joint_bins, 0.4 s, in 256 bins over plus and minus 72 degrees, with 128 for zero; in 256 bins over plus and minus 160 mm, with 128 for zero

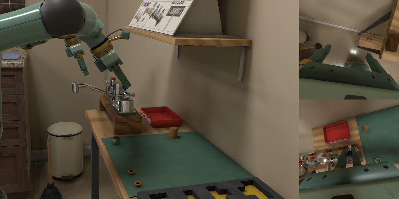R joints 124 41 -105 121 -139 89 58, 552 -149 157, 57 1 -82, 1 -100 -1, 17. L joints 72 68 -48 129 113 -117 -87, 473 309 119, 34 0 -94, 0 -100 0, 110. Torso joints 228. Base. Camera 298 -1183 385, 30 92 -25, 95 -30 4

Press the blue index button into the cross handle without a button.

128 128 128 127 128 128 128 0 128 128 128 128 128 128 128 255 128 128 128 128
